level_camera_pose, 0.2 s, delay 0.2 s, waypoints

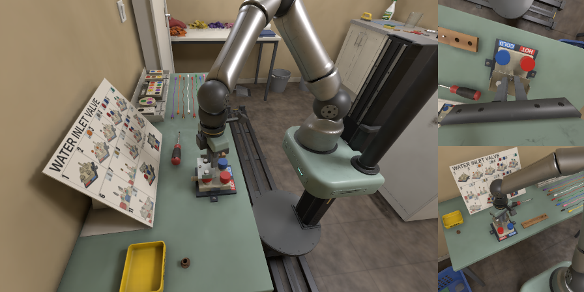R -8 459 437, 0 100 0, 45 0 -89, 14. Base. Camera 1379, 2 67 74, 100 -3 0
R498615359500600500545500411014 B500500500

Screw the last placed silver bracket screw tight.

R498617359499600501544501410014 B500499500
